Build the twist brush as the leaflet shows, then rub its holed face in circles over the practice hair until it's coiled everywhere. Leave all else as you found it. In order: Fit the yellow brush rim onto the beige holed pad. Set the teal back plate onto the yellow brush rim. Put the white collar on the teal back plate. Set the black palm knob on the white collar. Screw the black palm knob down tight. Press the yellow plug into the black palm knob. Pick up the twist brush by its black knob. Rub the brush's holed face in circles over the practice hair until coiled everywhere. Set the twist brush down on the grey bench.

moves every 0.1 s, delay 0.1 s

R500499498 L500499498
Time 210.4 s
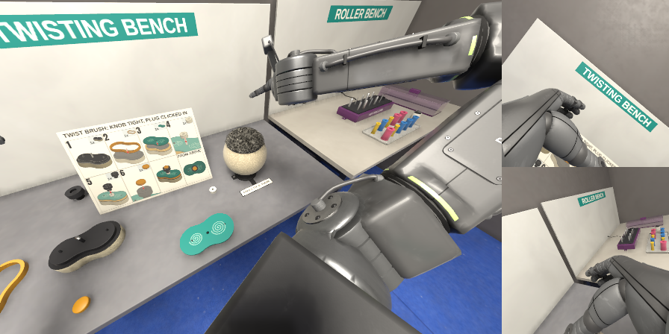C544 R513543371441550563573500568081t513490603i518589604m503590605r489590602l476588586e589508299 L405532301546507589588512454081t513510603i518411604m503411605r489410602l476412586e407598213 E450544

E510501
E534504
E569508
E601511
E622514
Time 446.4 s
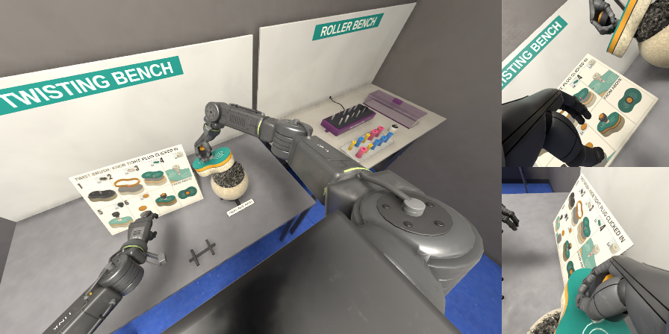C552 R460630360517587454407530521001t515539601i517551602m504555602r491560600l477565592e537578334 L418650299483590540517543411041t512488604i520434606m505433605r492466555l482467550e401602193 E469552

R511497462e530502502
R494505463501498499500
R481511470501498499500
R473515487
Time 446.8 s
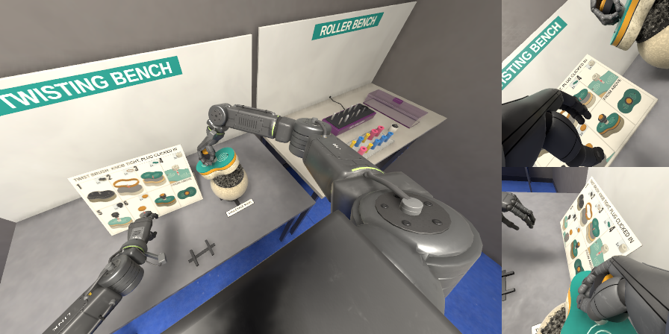C552 R461629351518589458406529519001t513539601i517551602m505555602r491560600l477565592e542578334 L417650299483590540517543411041t512488604i520434606m505433605r492466555l482467550e400602193 E469552

R473516503501498500500
R482512518t500521489i500502501m499495499r500496499
R496506526501498501500
R513498526502498501500
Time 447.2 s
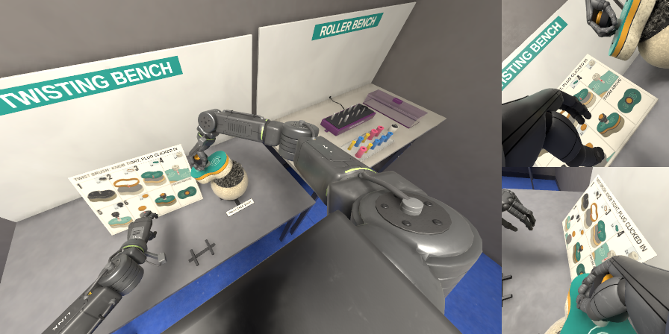C552 R454633352520589459406530518002t515539601i517552603m504554602r490559599l477565592e532579333 L418650299483590540517543411041t512488604i520434606m505433605r492466555l482467550e401602193 E469552

R526493519t497521489i500499500
R533490503502498501500
R534490487502498501500i500497499
R525494471502498500500
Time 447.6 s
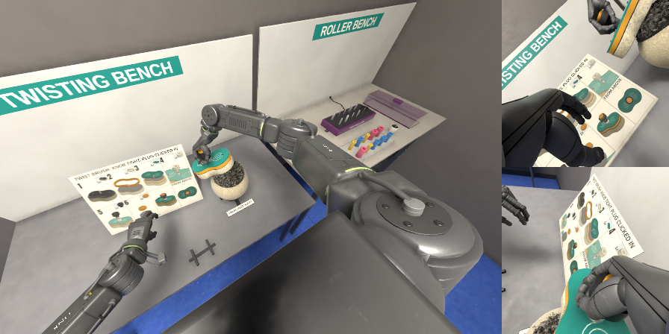C552 R460630356521590462406529516001t516540600i517552603m503555603r490559599l477565592e539578334 L418650299483590540517543411041t512488604i520434606m505433605r492466555l482467550e401602193 E469552

R513500462502499500500e527502501
R496507463501499500500
R482513471501499500500
R474516488501499500500i500502501
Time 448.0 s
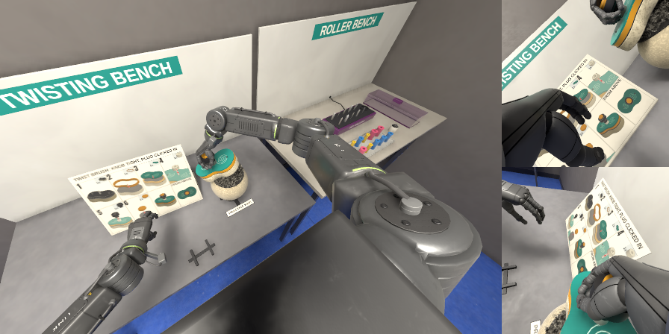C552 R462629347521591465405527515000t513540600i517550603m503554603r490559599l477565592e544578334 L417650299483590540517543411041t512488604i520434606m505433605r492466555l482467550e400602193 E469552

R474515505501499500500
R483510519501499500500
R496503527501499500500
R513496526502499501500
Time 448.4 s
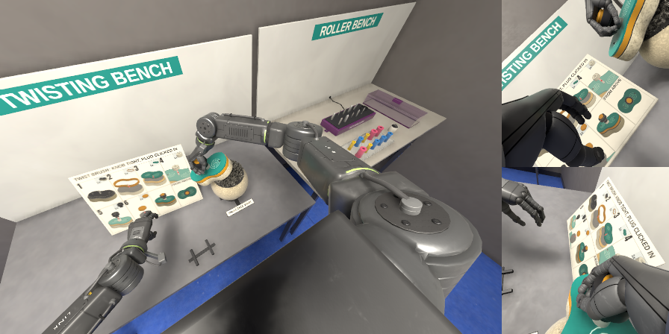C552 R454633349522592467405528514001t516540600i517552603m503554602r490559599l477565592e536579333 L418650299483590540517543411041t512488604i520434606m505433605r492466555l482467550e401602193 E469552

R527491519503498501500r501496500
R535490503
R536492487502498502500t495519490i500499500
R527497472502499501500
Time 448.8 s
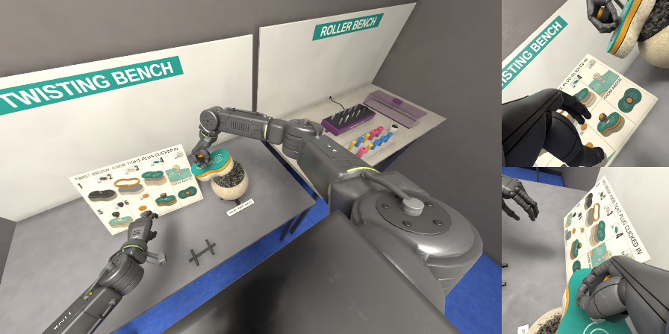C552 R462630352522593470405527513000t516541600i517552604m503554603r490560600l477565592e543578334 L418650299483590540517543411041t512488604i520434606m505433605r492466555l482467550e401602193 E469552

R514504464502499501500e525502499
R497511465
R485515472501499500500
R484513482
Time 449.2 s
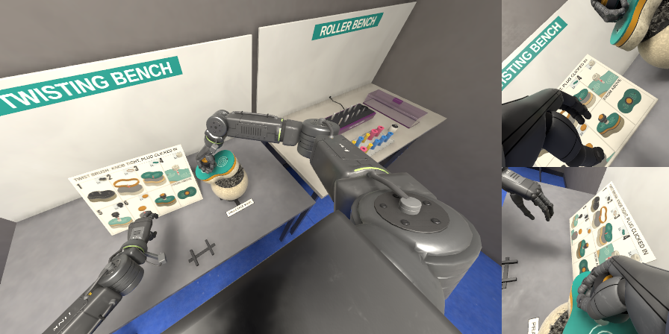C552 R463630343521594473404525512001t513540601i517552604m503554602r490560600l477565592e547579334 L417650299483590540517543411041t512488604i520434606m505433605r492466555l482467550e400602193 E469552

R489509491t498521489i500501500
hold
hold
hold
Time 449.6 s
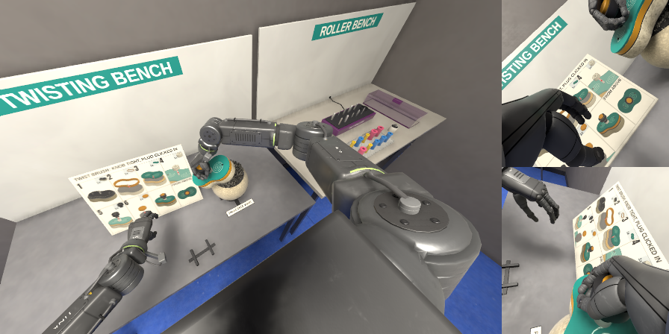C552 R459633340522594474404526512001t513539601i517552604m503554602r490560600l477565592e545580334 L418650299483590540517543411041t512488604i520434606m505433605r492466555l482467550e401602193 E469552

hold
R492503507490503500500t499521488
R485503515482506500500
R486501524483505500500
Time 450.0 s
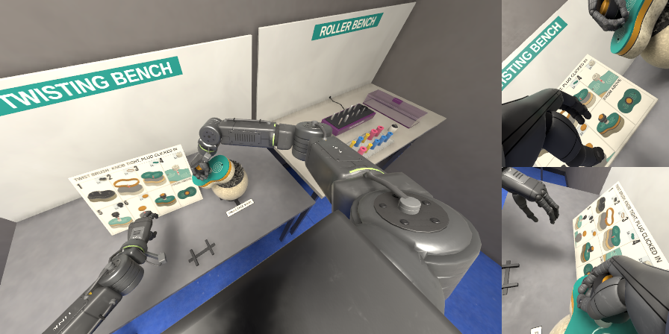C552 R458633341522593470404527512001t514540601i517552604m503554602r490560600l477565592e541580334 L417650299483590540517543411041t512488604i520434606m505433605r492466555l482467550e400602193 E469552

R496498529
R513493526496501502500t497519490m501495499
R527490518500500502500r501495499
R536490502502500502500
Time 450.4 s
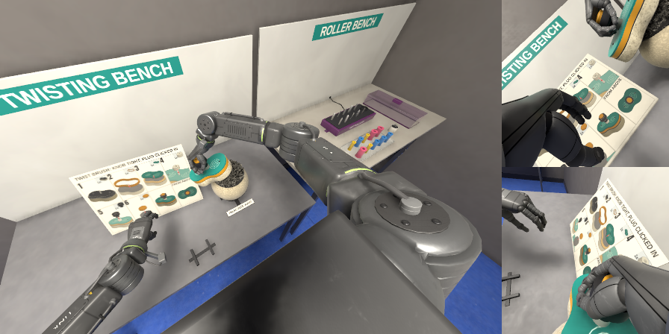C552 R457631348522589459405529512000t516541600i517553604m504554602r490559600l477565592e539579334 L418650299483590540517543411041t512488604i520434606m505433605r492466555l482467550e401602193 E469552

R538493486502500502500
R528500472502500502500r501496500
R515507464
R499514466501500501500t498518491i500494497m499491497r501495499l500497500e507507497
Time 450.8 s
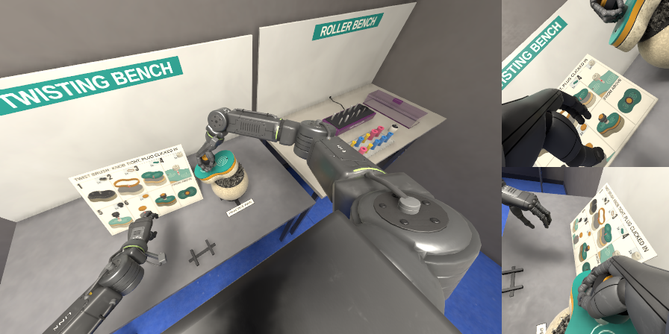C552 R465628344519591463404526512000t513544599i517553604m504552602r490559599l477565592e550580334 L418650299483590540517543411041t512488604i520434606m505433605r492466555l482467550e401602193 E469552

R485517474
R477517490500500501500t499520490m500493498r501495499
R476513506500500501500t500522488i499497499m500495499l501497500
R484506521500500502500t499523487m500497500r501496500
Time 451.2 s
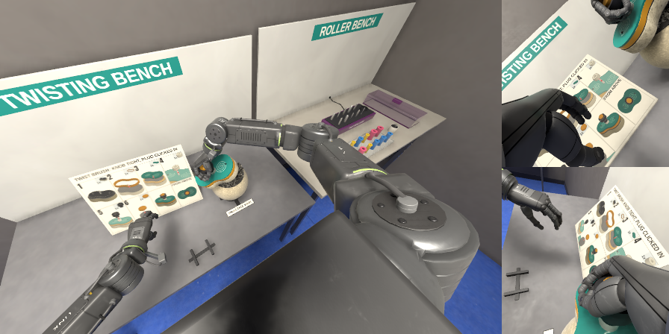C552 R460632337519592465404525512000t514542601i518551602m504548601r490557599l477563592e545581333 L417650299483590540517543411041t512488604i520434606m505433605r492466555l482467550e400602194 E469552

R497498529501500502500m500497500
R514492527501500502500i500496499l501498500
R528489519502500503500
R537491503m500496498
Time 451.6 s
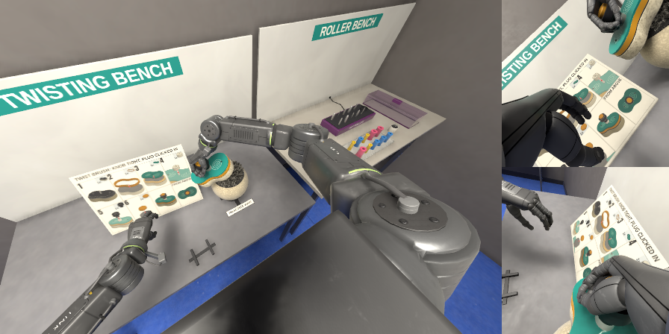C552 R459631344518592466403523512000t516544600i517552603m504549602r490557599l477561592e545580334 L418650299483590540517543411041t512488604i520434606m505433605r492466555l482467550e401602194 E469552

R538497488502500503500
R529504474502500502500r501495499l501498500
R517511466t497522488i500493498m500494499l502498500
R499517467501501501500e506506497
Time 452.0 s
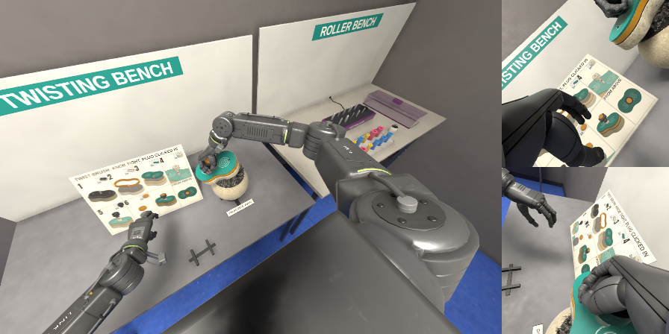C552 R467629341515594470403519512000t514544600i517552603m504548602r490557599l477561592e556580333 L418650299483590540517543411041t512488604i520434606m505433605r492466555l482467550e401602193 E469552

R486519476500501501500t498523487m500495499e490509498
R477516492500501502500t499525485m500496499r501496500l502499500
R476511507
R484503522500501502500
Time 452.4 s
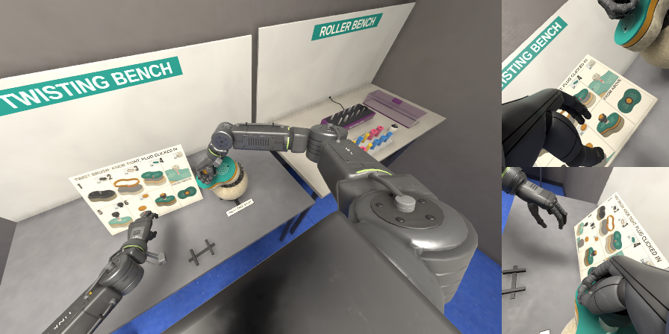C552 R462633335514595472402518512000t514543601i518551603m503547602r490557599l477560592e552582333 L417650299483590540517543411041t512488604i520434606m505433605r492466555l482467550e400602194 E469552

R497496529500501503500
R514491528501501503500r501495499
R529490520501501504500
R538494505
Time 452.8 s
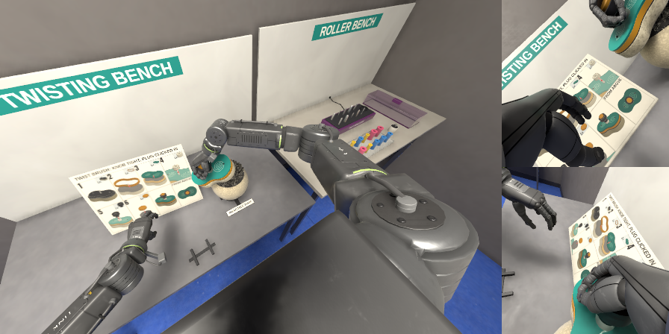C552 R461631342512596473402516513000t516544601i518552603m503547603r490557599l478561592e553581334 L418650300483590540517543411041t512488604i520434606m505433605r492466555l482467550e401602194 E469552

R540500489501500503500
R530508475501500503500
R517514468501501503500r501496500l502499499
R499518470
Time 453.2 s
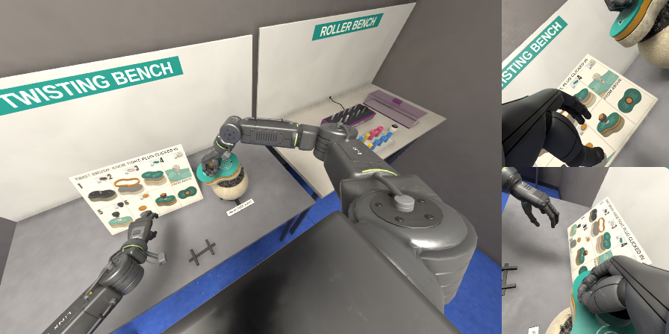C552 R470630339508597477402511513000t514544601i518552603m504547602r490557599l478561592e563580332 L418650299483590540517543411041t512488604i520434606m505433605r492466555l482467550e401602194 E469552

R485518477499502502500
R476514493499501502500e479509500
R475509508499501503500e477505502
R484501522500501503500m501498499
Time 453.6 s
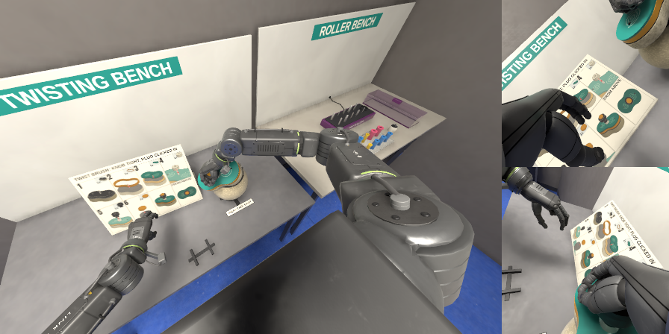C552 R465634332506597478401509514000t514544601i518552603m503546602r490557600l478561591e558583332 L417650300483590540517543411041t512488604i520434606m505433605r492466555l482467550e400602194 E469552

R497494529500501503500r501495499
R515491528500501504500l501499500
R530491521500501504500t497523486i499493497
R539496507501501504500
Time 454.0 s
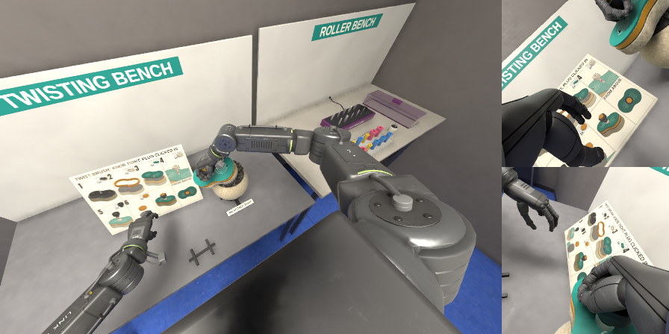C552 R464631340503598479401506515000t516545601i518552603m504547602r490557599l479561591e560581333 L417650300483590540517543411041t512488604i520434606m505433605r492466555l482467550e401602194 E469552

R540503491501501504500
R530510477500501504500
R516516470500502503500
R498518471499502503500r501496499
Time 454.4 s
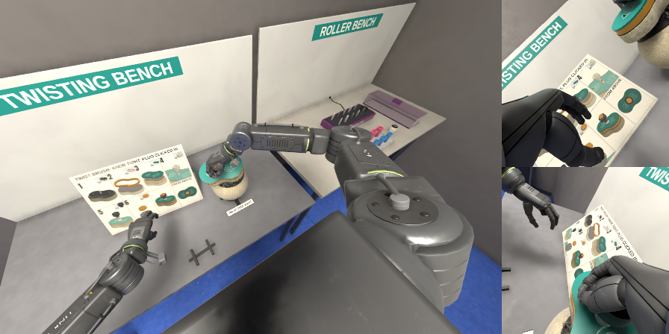C552 R473630337498598482401501516000t515545601i517552603m505547602r490557599l479562591e571581329 L417650299483590540517543411041t512488604i520434606m505433605r492466555l482467550e400602194 E469552

R485518477499502502500
R484514486498501502500m499498500
R489510493
hold
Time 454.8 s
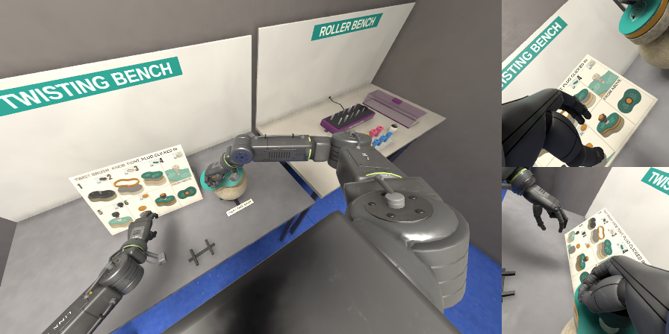C552 R469634330495599483402498517000t514545601i517552603m504546603r490557599l478561591e568584329 L417650300483590540517543411041t512488604i520434606m505433605r492466555l482467550e400602194 E469552

hold
Rm500498499
hold
R499503502
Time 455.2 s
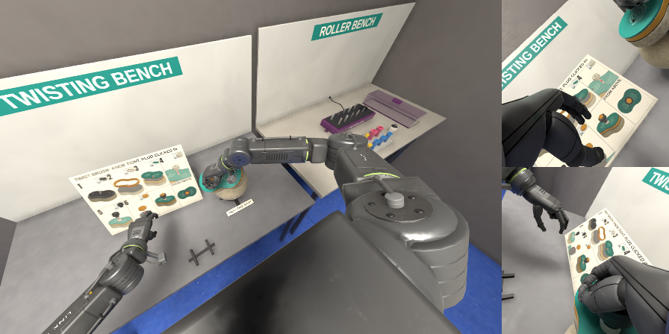C552 R468634330495598483402498517000t514545601i517552603m503546603r490557599l478561591e568585329 L417650300483590540517543411041t512488604i520434606m505433605r492466555l482467550e400602194 E469552

R488499507497501500500
R477494513497501501500
R479489522497501502500
R492485528499501503500
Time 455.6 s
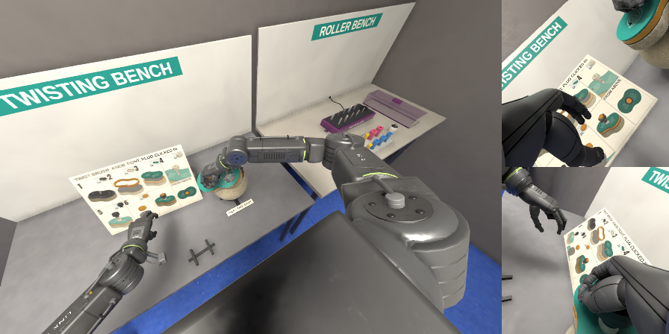C552 R463633332495598481402498518000t514545601i517552603m503546602r490557599l478561591e563585329 L417650299483590540517543411041t512488604i520434606m505433605r492466555l482467550e400602194 E469552

R512484526500501504500t497520488i500495498r501497500
R529486518501501504500t496516491i500497499m501500500l501499500
R538493502501501504500t495513494i500499500m501501501e537488493
R538500488501502504500t495512494r501497500e539490490
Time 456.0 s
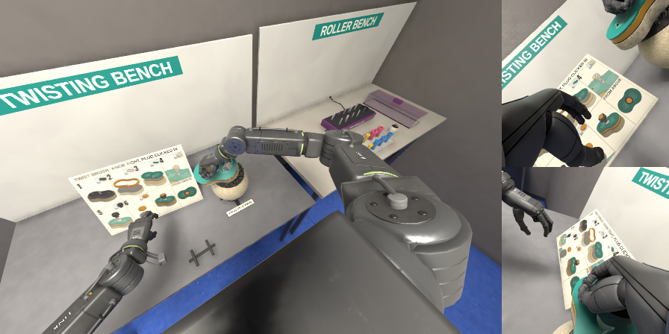C552 R468629338492598481402495519000t514545601i517553603m504547603r490557599l478561591e569582329 L418650299483590540517543411041t512488604i520434606m505433605r492466555l482467550e401602193 E469552

R526507476501502504500
R511511469501502504500t496518490i500496498m500499499
R493512471500501503500t497522488i500494498m500498499
R479509478500501503500t498525485i500492497m500497498r501495499
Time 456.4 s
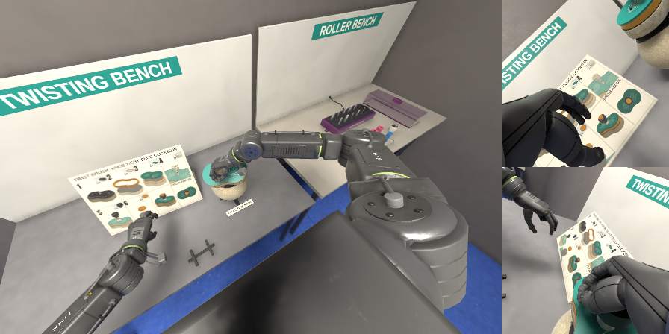C552 R474632331486598483403490522000t514544601i518552603m504547603r490558600l478561591e576582326 L417650299483590540517543411041t512488604i520434606m505433605r492466555l482467550e400602193 E469552

R472503493500501503500t498524485
R473496508500501504500i499493498
R484490522500502504500m500498500
R498486529501502504500t498523486l501498500
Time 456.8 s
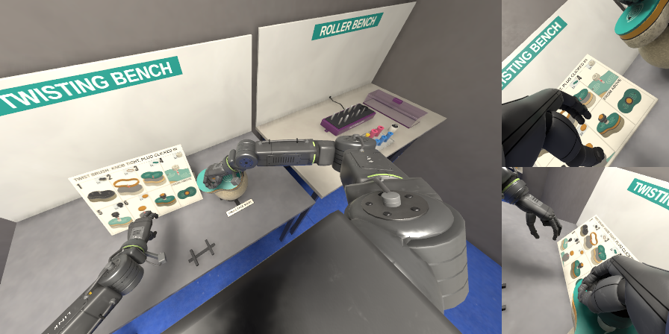C552 R467632331483597483403487523000t514545601i517552603m504546602r490558599l478561591e571585327 L417650299483590540517543411041t512488604i520434606m505433605r492466555l482467550e400602193 E469552

R516486527501502504500
R530489520501502504500m500497499
R537496505500502504500
R537503490500501504500i500493497
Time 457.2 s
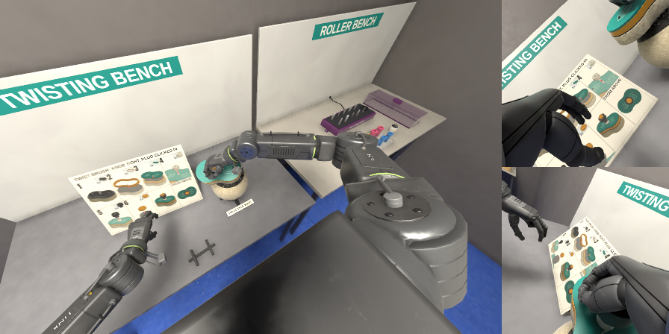C552 R471629338479596484405483525000t514545601i517552603m504547603r490558599l478561591e577581326 L418650299483590540517543411041t512488604i520434606m505433605r492466555l482467550e400602193 E469552

R526509477500501504500
R511512470500501504500
R493511471500502504500
R479507479500502504500t496516491i500497499m499500500r501496500
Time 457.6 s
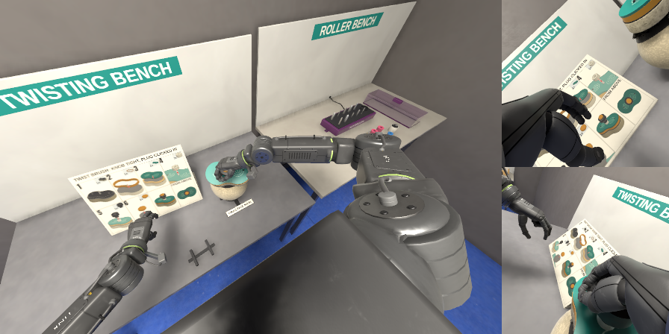C552 R478631333474595484406479526000t514545601i517552603m504546603r490558599l478561591e583582322 L417650299483590540517543411041t512488604i520434606m505433605r492466555l482467550e400602193 E469552

R472500494499502504500t495512494i500499500m500501500r501497500
R472493509499502504500t496516491i500497499m500500499
R483488523499502504500t497520489i500495499m500497499r501496499
R498485529499502504500t498524485i500492497r501495499
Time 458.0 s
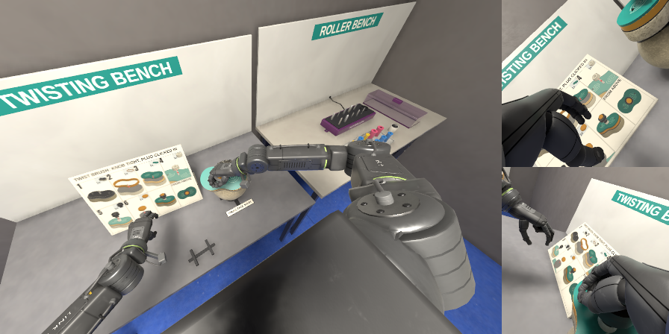C552 R470631331470594484407475529000t514544601i517553603m504547603r490558600l478561591e578586323 L417650299483590540517543411041t512488604i520434606m505433605r492466555l482467550e400602193 E469552

R516487528500502504500m500497499l502498500
R530492521500502504500t498523486
R537499507500502504500
R536506492499502504500
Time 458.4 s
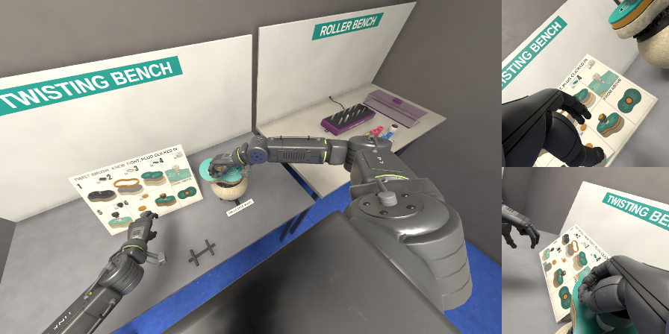C552 R474628339466593484409472531000t514545601i518552603m504546602r490558599l478561591e584581323 L417650299483590540517543411041t512488604i520434606m505433605r492466555l482467550e400602193 E469552

R525511479499502504500
R511512471499502504500
R492509472499502503500l501498500
R479504479498502503500
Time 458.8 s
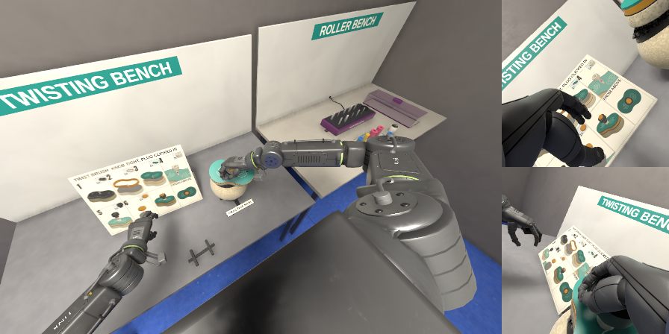C552 R481631334461591484411468533000t514545601i518552603m504546602r490558599l478561591e589581319 L417650299483590540517543411041t512488604i520434606m505433605r492466555l482467550e400602193 E469552

R471497494498501503500t497520489i499495499m500499500e480517505
R472491509498501504500t495512494i499499500m500501501r501497500l501499500e479508510
R484487523498502504500t496516492i499497499m500500501r501496500e485495513
R498485531499502504500t497520488i500495498m500498499
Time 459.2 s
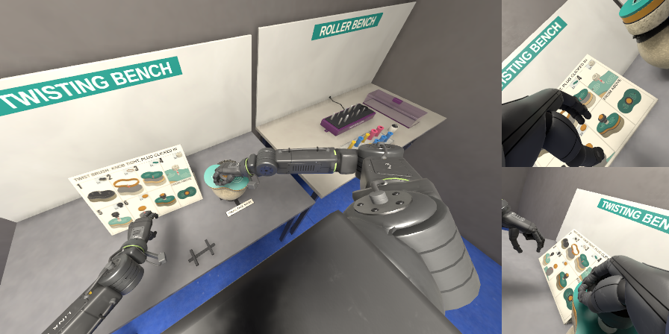C552 R473630332458589483413466535000t514544601i517553603m504547603r490558600l478561591e584585321 L417650299483590540517543411041t512488604i520434606m505433605r492466555l482467550e400602193 E469552

R516489530499502504500t498524485i500492497m500496498r501495499l501498500
R529494524499502504500
R536502509498502504500
R536508494498502504500t498522486m500498499l502498500
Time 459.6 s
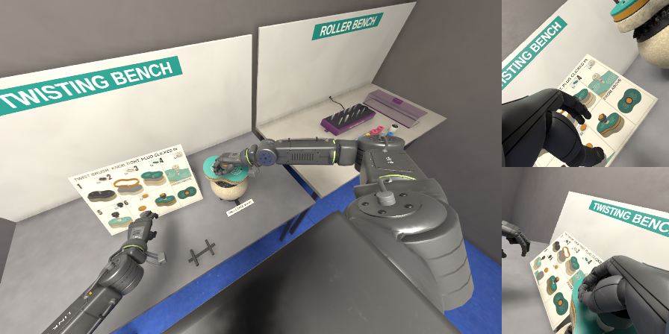C552 R478627341454587483415463538000t514545601i517552603m504546603r490558599l478561591e588578321 L417650299483590540517543411041t512488604i520434606m505433605r492466555l482467550e400602193 E469552

R524512480498502504500
R512512472499502503500
R502509476499502502500t498522487
hold
